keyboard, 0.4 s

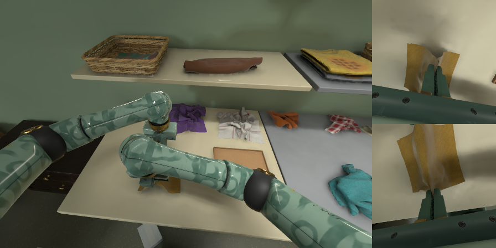R -103 478 212, -2 98 18, 99 4 -9, 3. L -91 479 343, -2 100 1, 99 2 -10, 3. Base. Head 6 46. Camera 1409, 0 72 70, 100 0 0

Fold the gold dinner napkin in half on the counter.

R> a16 r26 s5 j3 z2 L> a16 r26 s4 j3
